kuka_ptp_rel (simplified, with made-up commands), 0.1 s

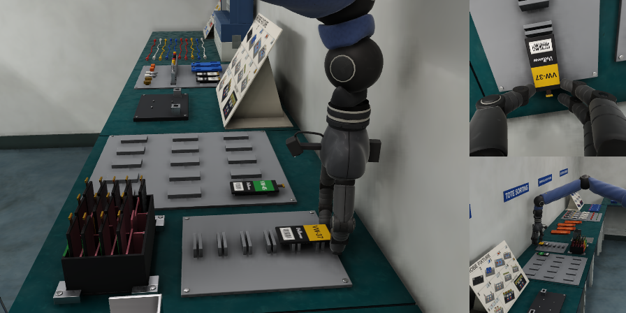R joints 110 45 -126 83 -69 17 61, 862 -446 27, 1 2 -100, 39 92 2, 42, tips 0 -34 177, 15 32 178, -15 31 178. Torso joints 592. Camera 535 -1006 416, 25 89 -39, 96 -27 0

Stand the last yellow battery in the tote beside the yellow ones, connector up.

GRIP(25.6)
SET_thumb({thumb_x 0.0, thumb_y 3.4, thumb_z -0.9})
SET_index({index_x 0.0, index_y -2.5, index_z -0.8})
SET_middle({middle_x 0.0, middle_y -2.4, middle_z -1.0})
